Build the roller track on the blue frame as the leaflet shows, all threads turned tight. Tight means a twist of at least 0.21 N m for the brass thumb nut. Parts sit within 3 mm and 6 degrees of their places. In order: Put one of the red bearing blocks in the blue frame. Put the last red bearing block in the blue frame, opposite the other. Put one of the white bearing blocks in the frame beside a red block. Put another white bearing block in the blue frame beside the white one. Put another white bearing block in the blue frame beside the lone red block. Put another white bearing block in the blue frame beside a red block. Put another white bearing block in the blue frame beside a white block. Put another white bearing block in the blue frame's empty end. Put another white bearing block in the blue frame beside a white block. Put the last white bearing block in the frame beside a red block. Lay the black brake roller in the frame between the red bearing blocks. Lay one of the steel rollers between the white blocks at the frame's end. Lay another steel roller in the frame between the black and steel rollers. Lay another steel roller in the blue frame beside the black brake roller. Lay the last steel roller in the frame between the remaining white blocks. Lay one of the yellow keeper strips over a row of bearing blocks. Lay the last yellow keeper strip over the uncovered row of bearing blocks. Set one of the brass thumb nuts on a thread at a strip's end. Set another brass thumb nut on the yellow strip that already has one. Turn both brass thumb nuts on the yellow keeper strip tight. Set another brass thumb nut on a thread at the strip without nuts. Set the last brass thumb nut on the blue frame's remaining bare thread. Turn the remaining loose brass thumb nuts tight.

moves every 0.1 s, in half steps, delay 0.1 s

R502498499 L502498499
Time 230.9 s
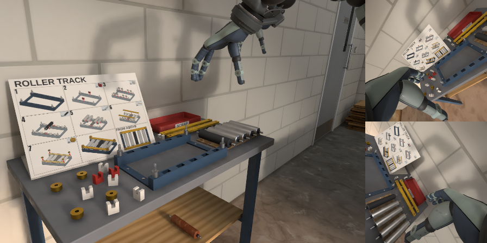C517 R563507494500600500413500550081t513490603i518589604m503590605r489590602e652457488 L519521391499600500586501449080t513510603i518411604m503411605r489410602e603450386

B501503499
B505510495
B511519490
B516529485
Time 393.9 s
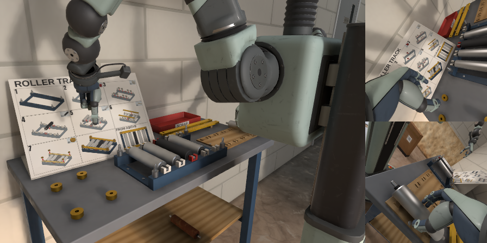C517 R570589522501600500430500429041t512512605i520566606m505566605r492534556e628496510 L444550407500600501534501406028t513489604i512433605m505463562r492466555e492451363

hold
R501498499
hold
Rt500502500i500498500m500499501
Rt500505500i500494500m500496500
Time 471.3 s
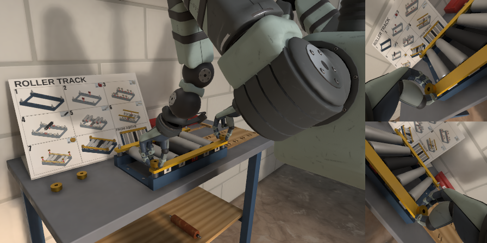C517 R536579456500600500433500574019t514524604i520554605m505556605r491536547e571466444 L483579404500600500575500434019t512476604i520445605m505445604r492464547e492466364

R504498504503574500500 L506498500500570497500
R504498504501574499500t500524491i498490496m499488495e448514450 L506498500500574500500e434524408
R506498503500574500500t500523492i498491497m499489496 L507498501500576500500t503473489i498514495m499515494e469510443
R507498504500584500500t500522492i499492497 L507498501500584500500t503475490i498513496m499514494e482508465
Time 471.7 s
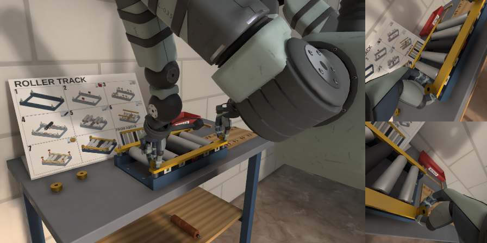C517 R535579456501600500473500596019t513523604i520553605m506556605r491536547e561467434 L483579403500600500540500408019t512476604i520445605m505444604r492464547e479470348

R507498504500602500500t500519494i499493498m500491496 L507498501500602500500t503476491m500513494
R506498503501618499500t500521493 L506498500501618499500t503477491i498511496
R506498503501624499500t500522492 L506498500501624499500i498511497m501512495
R506498503500624500500m499490496 L506498500500624500500t503477492i499510497
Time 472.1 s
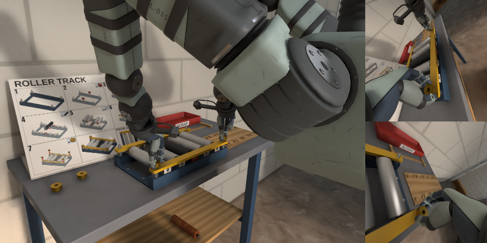C517 R535579456500600500552499586020t512523604i520554605m506556605r491536547e553474431 L482579403500600500460500408019t512477604i520446605m505445604r492464547e474474343

R507498501500624500500t502523491i499492497m499489495 L506496500500624500500m499511496
R507498501500624500500t503525491i499491497m499487495 L506496500500622500500t502477492
R506498500500622500500 L506498500500622500500
R504498499499622501500t504525490i498491497 L506498500500622500500t502478492i498509497m500510496
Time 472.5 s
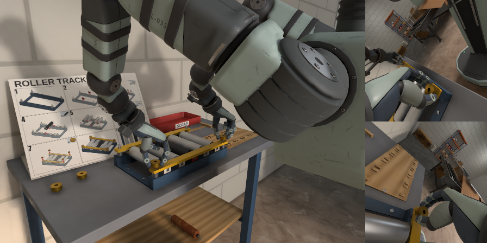C517 R535579456500600500599499512019t511523604i520553605m506557605r491536547e552484441 L483579404500600501404500474019t512478604i521446605m505445604r492464547e478478360

R504498499499622501500m499486494e539538577 L504496499499624499500
R503498497500622500500t503518494i498494498m499489496 L504496499500624500500
R501500496500620500500t502517494 L504498499499622501500
R503498497501600501500t502519493i499491497m500487495 L504496499499598501500t501477492i498510497
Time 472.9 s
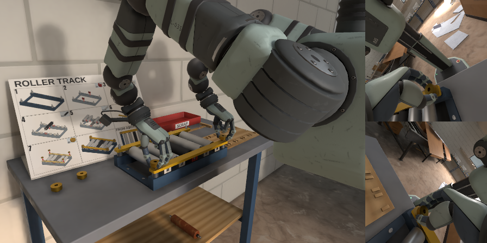C517 R536579456500600500579500439019t512524604i520554605m505557606r491536547e560490455 L483579404501600501413500550019t513478604i520446605m505446604r492464547e489481376

R501498499501554501500t501523491i498489496m500486494 L504496499499552501500
Rt502524490i498488496m500485493 L503496497500518500500
Rt503525490m499484493
hold
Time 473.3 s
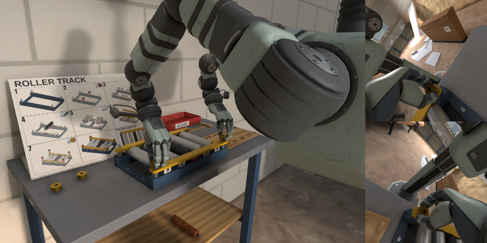C517 R536579456501600500543499410019t512525604i520554605m506557605r491536547e574496467 L483579404501600500445501583019t514478604i520445605m505446604r492464547e502482386

Rt501515495i499493498m500491497 L503498497t499487496i499506498m500506497
R500500497500500503500t500501500i500499500m501499500 L503498497501500501500t500499500i500501500m500501500
Rt500499500i500501500m501501500 L503500497501498501500t500501500i500499500m500499500
R500500497501492501500t499499500 L503500497500492503500
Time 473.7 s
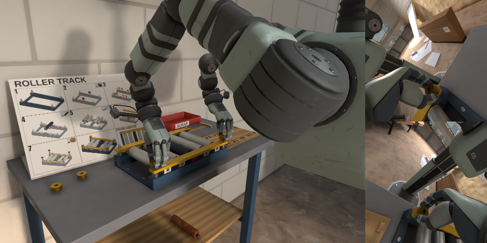C517 R536579456500600499543499410021t513523604i520555605m505558606r491536547e574497468 L483579404501600500445500584021t514479605i520445605m505446605r492464547e502482386

R499502499501468501500i500501500m500501500 L501500499499468501500t500500499i500499500m500499500
R499500499500428500500t499499500i500501500m500501500 L500500497500428500500i500499500m500498500
R499498496500396500500t500496500i500505500m500504500e396454397 L499500496501398501500t500503500i500495500m500495500
R497496494500384500500t500493500i500507500m500506499r500499504 L499500493501386501500t499506500i500492500m500493500r500501503
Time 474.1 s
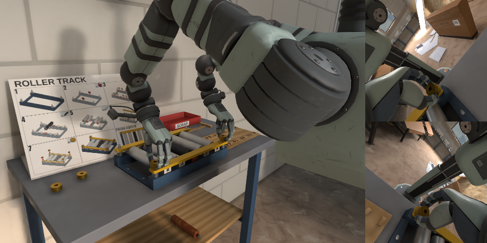C517 R536579457500600499564500423023t512523604i520556605m506560606r491536547e566493461 L484579404500600500426500567024t515481604i520443605m505444605r492464547e495482381

R501496496500384500500i500506500m500506499 L501498496500384500500i500494500r500501504
R506498500500386500500m500502499r501499504 L506496500500384500500t498503500m500496501r500501505
R507498501500384500500m500499500r501499504 L507498501500384500500r500501505e451486402
R504498501499384501500r500499504 L504498501499384501500t499499500r500501504
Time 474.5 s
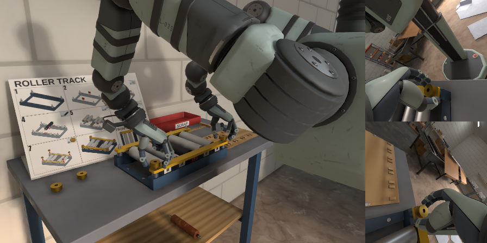C517 R536579456501600500600499507036t512516604i520563605m506565605r491535551e551481437 L483579403500600500402500479036t513486604i520436605m505437605r492466552e476477356

R501498499499384501500r500499504 L503498500499384501500
R501500499499384501500e513464473 L503498500501384501500
R503500500500384500500 L503498500501384501500
R503500500500386503500 L503498503499384501500
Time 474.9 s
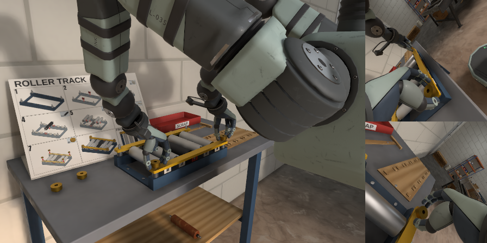C517 R536579456501600499568500573035t512516604i520564605m506564605r492534555e552475430 L483579403500600500442500418036t513485604i520436605m505437606r492466555e474474344

R503500500500392503500 L503498503499390501500
R503498500499406501500 L501498501500404503500e527480536
R500498500499416501500 L499498501500414503500
R500498500499420501500e542488548 L499500501500420503500e559476582
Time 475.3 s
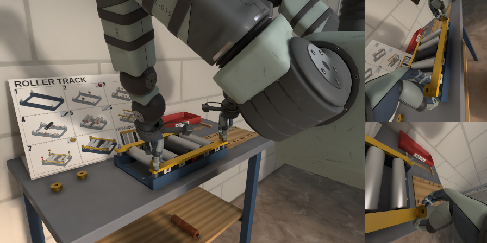C517 R536579456501600500490500599035t512516604i520564605m506564605r492534555e559467430 L483579403500600500524500403036t513485604i520436605m505437606r492466555e480468348

R503500500500424503500e549490556 L500500500500424500500
R503500500500428503500 L503498500500426500500
R501498499500428500500 L503496500500426503500e601492600
R501498499500428500500 L501498501500426503500e577508578
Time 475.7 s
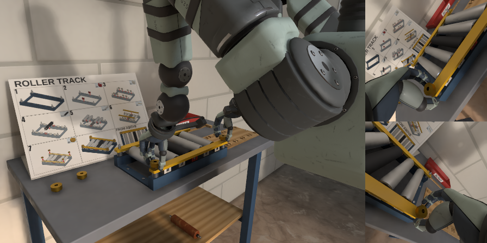C517 R536579456500600500440500580035t512516604i520564605m506564605r492534555e572465444 L483579403500600499570499429036t513485604i520436605m505437606r492466555e498465368

R503500497500428500500 L500500500501428501500e546518556
R500500497500428500500 L499500499500426500500
R500498497499422501500e603536564 L499498499499422501500e527522538
R500498497499416501500 L500498497499416501500e505528531
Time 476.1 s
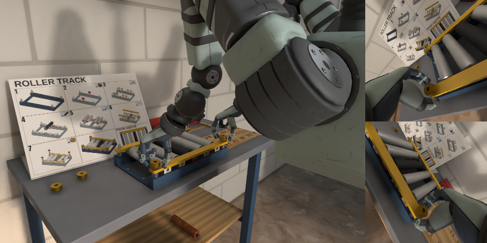C517 R536579456501600500408501539035t512516604i520564605m506564605r492534555e595471461 L483579404500600500597500475036t513485604i520436605m505437606r492466555e507468378

R500498497501408501500 L500498497501410501500
R500500497501396501500 L500500497501398501500
R499498499501386501500 L500500497500388500500
R499498499500382500500 L500500497500384500500
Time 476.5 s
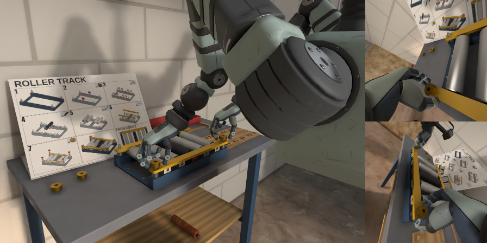C517 R536579456500600500402500481035t512516604i520564605m506564605r492534555e603475465 L483579404500600500594500533036t513485604i520436605m505437606r492466555e507473382

R500498497500382500500 L499500496499384501500
R501500496500384500500 L499500496499384501500
R503500497500384500500 L501500496500384500500
R503498497499384499500 L503500497500384500500e455542497
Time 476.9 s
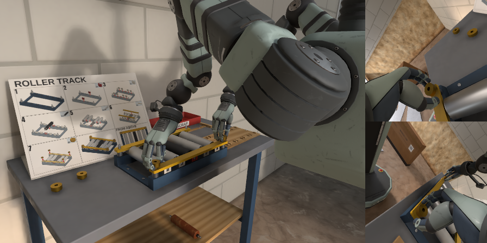C517 R536579457499600501449500414035t512516604i520564605m506564605r492534555e591478465 L483579404500600500538500593036t513485604i520436605m505437606r492466555e502482387

R501498496499384499500 L501500496500386500500
R501498496500384500500 L501498496500386500500e428528461
R501498496500384500500 L501500496500386500500
R500496497500384500500 L501498496500386500500
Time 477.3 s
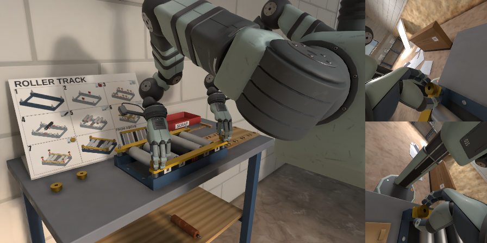C517 R536579457499600500541500409035t512516604i520564605m506564605r492534555e563479450 L483579404500600500447500585036t513485604i520436605m505437606r492466555e484491378

R500498497500402500500 L501498496500402500500
R500498497500446500500 L500498494500444500500
hold
hold
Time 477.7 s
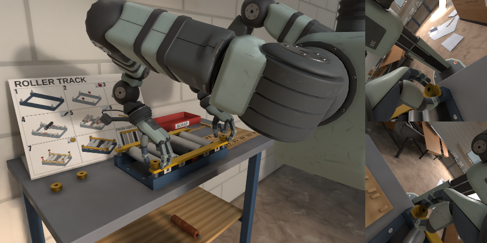C517 R535579455500600500583500444035t512516604i520564605m506564605r492534555e551480436 L482579403500600500410500544036t513485604i520436605m505437606r492466555e471497365

hold
hold
hold
R500498494 L500500494
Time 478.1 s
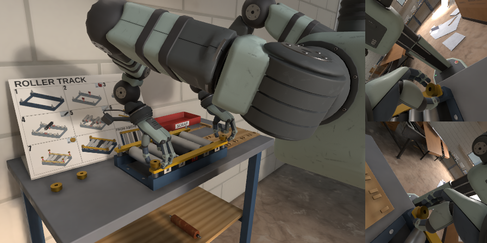C517 R536579456500600499583500445035t512516604i520564605m506564605r492534555e551480436 L483579404500600500410500543036t513485604i520436605m505437606r492466555e471498365

R501498496
hold
hold
R500498497t501502500i500498500m500498500 L500500497t500497500i500503500m500503500
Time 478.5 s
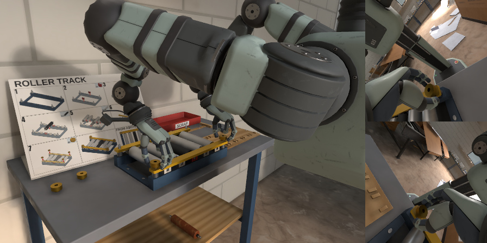C517 R536579456500600499583500445035t512516604i520564605m506564605r492534555e551480436 L483579403500600500410500543036t513485604i520436605m505437606r492466555e471498365

R499498496500504500500t501505500i500495500m500494500 L499500496500504500500t500494500i500507500m500506500
Rt501509500i500491500m500491500 Lt500491500i500507500
R504498499500506500500t500502500i500499500m500499500 L501498499500506500500t500496500i500505500m500506500
R504498499500510500500t501514497i499494499m499494498r500500498 L501498499500510500500t500497500i500505500m500505500
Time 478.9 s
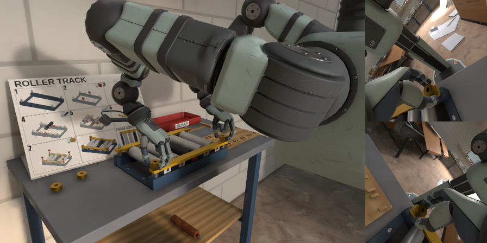C517 R535579455500600499582500443027t513520604i520559605m506559605r492534555e552480437 L482579403500600500411500545026t513480604i520442605m505441606r492466555e471497365

R501498499500522500500t503526490i499488496m499489495 L503498497501522501500t500495499i500503499m500504498
R501500499500558500500t504532486i498484495m499485494r500500497 L503498497501558501500t501482495i499509497m500509496r500499498
R504500499500594500500t504532484i498483494m500487494 L503500497500594500500t503470488i498515495m500515493r500500497
R507500499500612500500t504531485r500500498 L504498501499610501500t504469486i498513495m500516493
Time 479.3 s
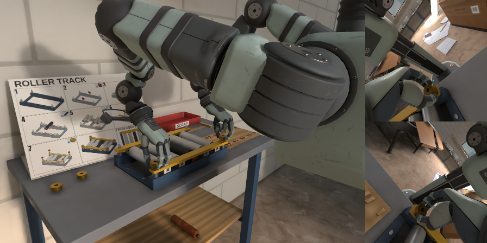C517 R535579455500600500568500427018t513525603i520557605m505554604r492534553e557480443 L482580403500600501422500563020t513478604i520446605m505443605r492466555e477494372

R507500496500614500500t505533484i498481494m500485494r500500498 L506496500500614500500t502474489i498511496r500500498
R504500493501616499500r500500498e611498567 L504496496500616500500t500472488i498513496m499517493r500500498e597458545
R504500493501616499500i497483494m499485494r500500498 L503498494500616500500t499471487i498515495r500500498
R504500493500616500500t508530486i496486495m498487495r500500498 L503498494500616500500t498471487i498514495r500500498
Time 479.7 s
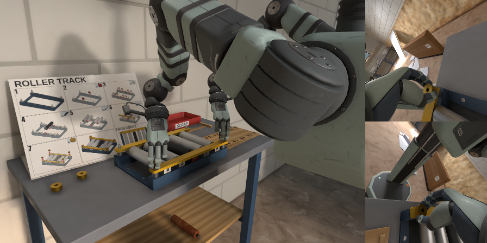C517 R535579456500600500483500401017t509524603i522554605m506554604r492534551e584478463 L482580404500600500503500600016t517476604i520447605m505445605r492466551e502483387

R503500492500616500500t508526489i497488496m498489496r500501498 L503498492500616497500t497475489i498511496m500513494r500500498e535464496
R500500492500616500500t509523491i498490496m499491496r500501498 L503498492500616497500t496479492i498508497m501511495r500500498e507470484
R499500490500616500500t508522492i498490497m500492497 L503498492501616499500t494482494i498506498m501509497r500499498e503466477
R500500489501616499500t508521493i498491498m500493498r500501499 L501498490501616499500t494485495i499505499m501507497e509464475
